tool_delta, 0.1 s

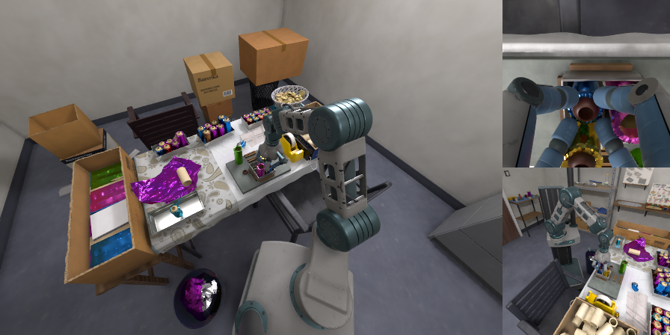R 87 668 501, 0 100 0, -96 0 27, 31, tips 0 -24 157, 23 0 158, 0 26 158, -26 0 158. Base. Head 19 54. Camera 765, 0 81 59, 100 0 0

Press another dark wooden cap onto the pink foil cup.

R500500500500500500502t500498500i502500500m500501500r499500500 B500500500
